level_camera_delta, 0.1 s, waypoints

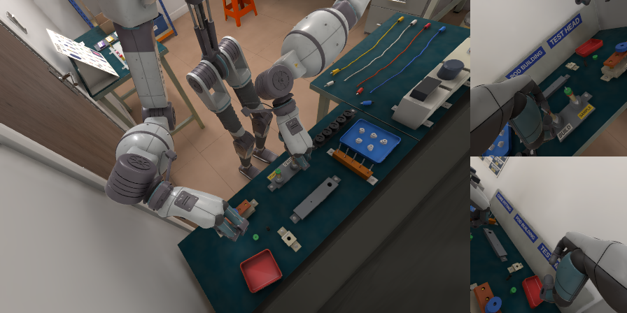R -135 505 110, 30 92 -27, 86 -38 -34, 14, tips 24 34 133, 26 83 135, 8 54 93. L 50 617 340, 6 100 -4, -44 6 90, 3, tips 24 -41 132, 27 -72 135, 9 -56 79. Camera 1470, -21 83 51, 97 24 0

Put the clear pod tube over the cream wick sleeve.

R500501500500500500501t500499500i500501500m500500501 L500500500500500500498t501487494i502512495m500500500
